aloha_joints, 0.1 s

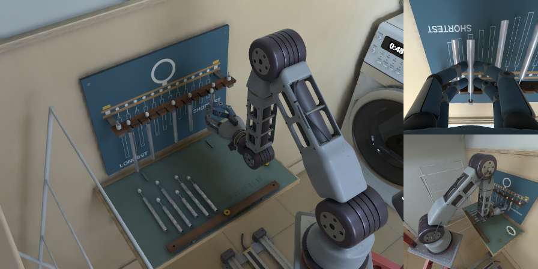R joints 47 45 138 -2 -94 -90, 672 -428 246, 71 -70 0, 70 71 0, 8, tips 18 -12 146, 18 13 146, -18 11 146, -18 -13 146. Torso joints 459. Base. Camera 505 582 1165, 14 -69 -71, -98 -19 -1
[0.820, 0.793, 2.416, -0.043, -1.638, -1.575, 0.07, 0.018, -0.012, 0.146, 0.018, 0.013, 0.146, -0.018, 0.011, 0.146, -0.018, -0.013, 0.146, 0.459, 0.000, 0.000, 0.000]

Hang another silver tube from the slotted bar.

[0.818, 0.792, 2.413, -0.037, -1.640, -1.572, 0.00, 0.018, -0.007, 0.144, 0.018, 0.004, 0.142, -0.018, 0.004, 0.143, -0.018, -0.005, 0.143, 0.459, 0.000, 0.000, 0.000]
